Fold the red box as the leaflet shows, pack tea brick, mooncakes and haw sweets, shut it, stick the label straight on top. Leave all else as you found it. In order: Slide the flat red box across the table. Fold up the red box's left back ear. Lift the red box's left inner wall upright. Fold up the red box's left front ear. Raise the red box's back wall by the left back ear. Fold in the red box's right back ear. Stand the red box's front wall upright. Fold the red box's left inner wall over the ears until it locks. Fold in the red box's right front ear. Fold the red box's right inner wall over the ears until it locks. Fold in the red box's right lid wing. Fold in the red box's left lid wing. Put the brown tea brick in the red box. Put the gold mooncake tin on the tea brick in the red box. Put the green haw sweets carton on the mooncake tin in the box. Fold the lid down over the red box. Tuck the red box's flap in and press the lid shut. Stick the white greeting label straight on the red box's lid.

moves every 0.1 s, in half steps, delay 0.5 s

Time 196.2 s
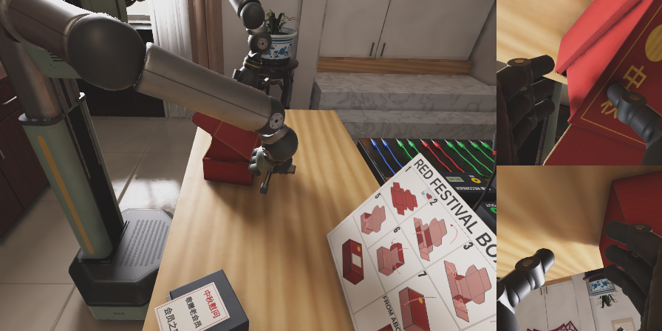C536 R520625420499577564403484518046t500468645i523531647m500531647r477531646e453529357 L493609489469594489542503409049t500536645i523469647m500469647r477469646e469500545

R493512546497500500500 L477510477509472498500t500505500i500498500m500498500r500498500
R490508541 L477512475500466494500t500507500i500496500m500496500r500496500
R489508539 L479510476499466493500
R493506525 L477510475498464491500t500507500i500495500m500496500r500495500
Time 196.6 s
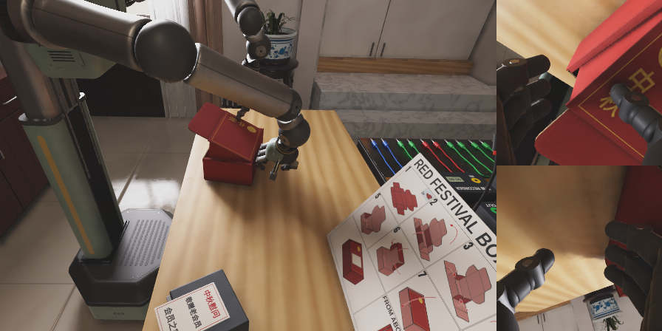C536 R524634439489582556405475518046t500468645i523531647m500531647r477531646e467534378 L490610488467594510546525415055t500539645i523465647m500465647r477465646e470501529

R495500510 L477512475496464493500i500497500r500497500
L477510475496466493500t500506499i500496500m500496500r500496500
L478510472498466491500t500505499i500497500r500497500
L472512469499468487500t500505499i500497500m500497500r500497500
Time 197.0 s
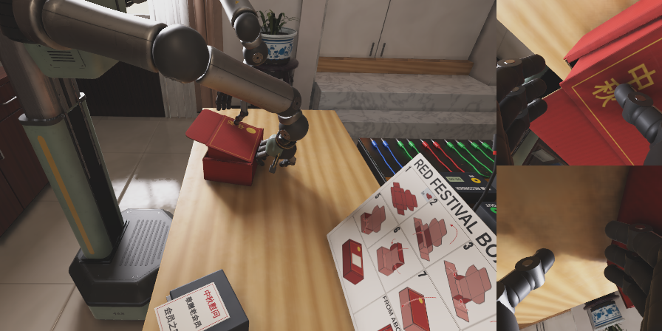C536 R524638450487584553405474518046t500468645i523531647m500531647r477531646e470537386 L487612484466593512562531428063t500543645i523462647m500462647r477462646e471504527

L467512465503472482500i500497500m500497500r500497500
L464510462504474478500t500502500
Ri500502500 L466508461506476476500t500500501i500497500m500498500r500498500
L467510463506476476500t500498501i500497500m500498500r500498500
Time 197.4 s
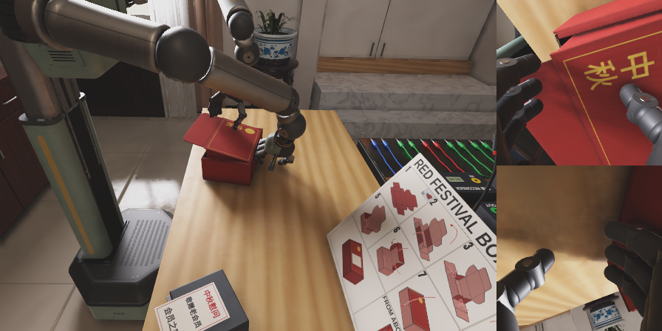C536 R524639453487584553405474518046t500468645i523531647m500531647r477531646e470538388 L483614478471596502580526446072t500548645i523458647m500458647r477458646e472508535

L468508464504478478500t500497501
L479504479502486485500i500498500
Lt500498500
L499500501i500501500m500499500
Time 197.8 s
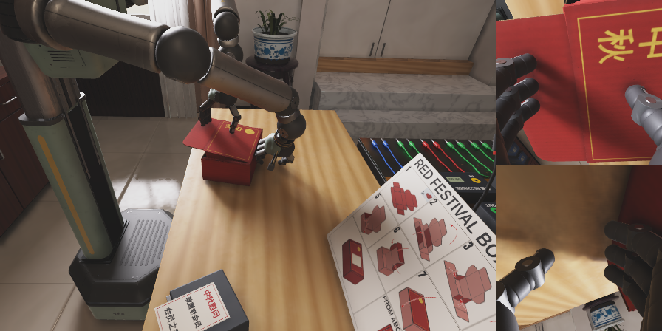C536 R523639453487584553405474518046t500468645i523531647m500531647r477531646e470538388 L477616471484599498593514466080t500552644i523455647m500454647r477454646e472511536

Li500501500
hold
hold
L498498504
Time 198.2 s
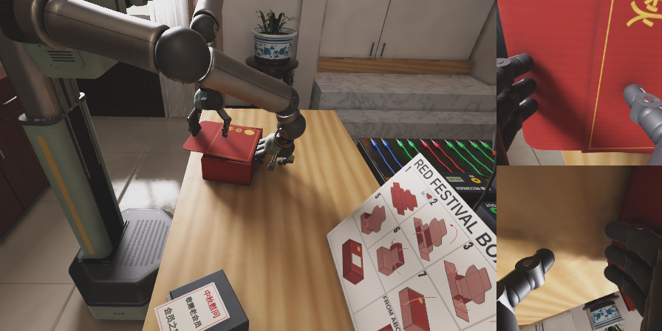C536 R523639453487584553405474518046t500468645i523531647m500531647r477531646e470538388 L471618464499600500598501481079t500551645i523452647m500453647r477453647e472512528

R496496501 L498500507
hold
hold
hold
R496498501 L497502500499500493500t500502500i500498500m500497500r500497500
